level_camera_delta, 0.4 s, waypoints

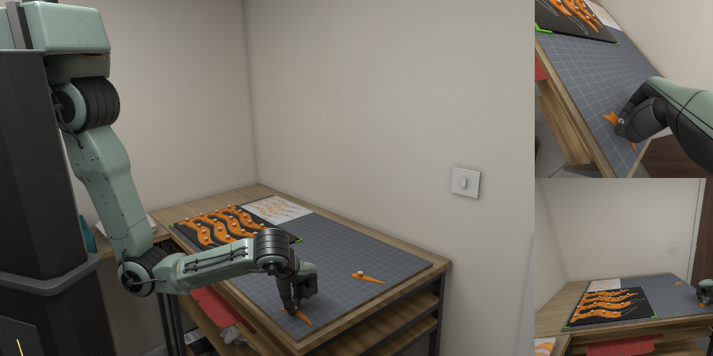R 29 593 818, 1 100 2, 49 -2 87, 3, tips 20 39 149, 22 71 150, 8 52 90, -13 49 80. Base. Camera 628, -2 29 96, 100 7 0

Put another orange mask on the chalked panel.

R500490500500500500497t500505499i500495499m500500493r500500494 B500500500
